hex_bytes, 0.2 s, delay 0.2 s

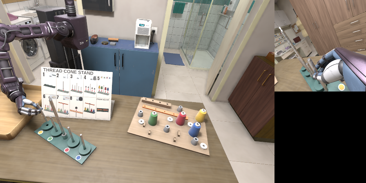R -442 530 493, 92 39 2, 4 -3 -100, 5, tips 13 31 105, 20 49 105, 5 47 105, -8 35 48, -18 35 44. Base. Camera 1516, 5 61 79, 100 -7 0

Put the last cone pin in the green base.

800800800800800800FFF800800800800800800800800800800800800800800800800800800
